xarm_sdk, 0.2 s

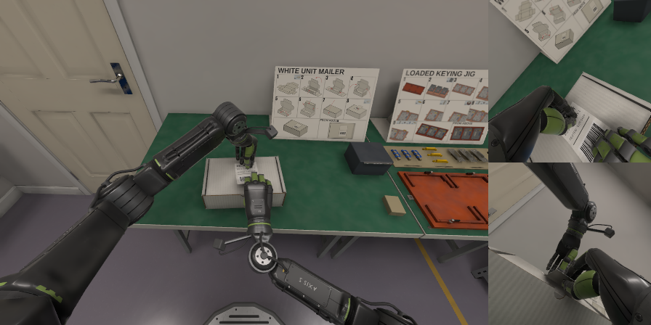R 473 -18 102, 90 4 -44, 44 1 90, 0, tips 16 40 124, 21 51 125, 4 52 125, -12 51 121, -27 49 109. L 548 -16 96, -24 1 -97, -90 36 23, 0, tips 14 -42 124, 21 -50 125, 4 -51 124, -12 -51 121, -27 -53 109. Base. Head 0 47. Camera 102 0 584, 68 0 -73, 0 -100 0
right.set_servo_cartesian([472.5, -17.8, 102.2, 115.8, -0.3, 92.3])
right.set_gripper_position(0)
right.move_thumb(15.9, 39.9, 123.9)
right.move_index(21.2, 51.1, 125.0)
right.move_middle(4.3, 52.2, 125.1)
right.move_ring(-11.9, 50.7, 121.4)
right.move_little(-27.4, 48.8, 109.4)
left.set_servo_cartesian([547.7, -15.8, 95.8, 166.8, -4.4, -110.7])
left.set_gripper_position(0)
left.move_thumb(14.1, -41.7, 124.2)
left.move_index(21.1, -50.3, 125.5)
left.move_middle(4.2, -51.1, 124.5)
left.move_ring(-12.4, -50.9, 121.0)
left.move_little(-27.3, -53.1, 109.4)
base.move(0.0, 0.0, 0.0)
head.move(0.0, 46.9)

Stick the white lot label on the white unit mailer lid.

right.set_servo_cartesian([472.6, -17.9, 102.1, 115.8, -0.2, 92.3])
right.move_thumb(17.3, 46.1, 121.9)
right.move_index(20.6, 45.3, 122.7)
right.move_middle(4.5, 49.8, 124.0)
right.move_ring(-12.7, 50.9, 121.1)
right.move_little(-27.3, 49.5, 109.3)
left.set_servo_cartesian([545.9, -14.8, 89.9, 165.9, -4.3, -110.7])
left.move_thumb(14.5, -46.6, 122.4)
left.move_index(21.0, -49.2, 125.1)
left.move_middle(4.2, -51.0, 124.4)
left.move_ring(-12.4, -51.0, 121.1)
left.move_little(-27.8, -53.2, 108.8)
base.move(0.1, -0.1, 0.0)
